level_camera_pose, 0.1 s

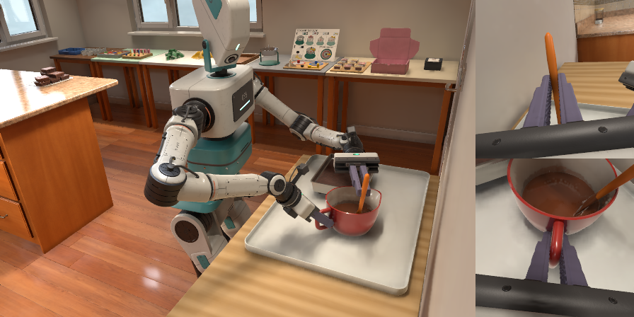R 225 710 974, 65 71 26, 37 0 -93, 14. L 310 574 920, -12 10 -99, -99 0 12, 12. Base. Camera 762, -3 44 90, 100 7 0
R556678494565571526537500407014 L577644480488510401401500512012 B500500500

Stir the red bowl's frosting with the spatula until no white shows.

R556678494565571526537500407000 L584644488488510401401500512000
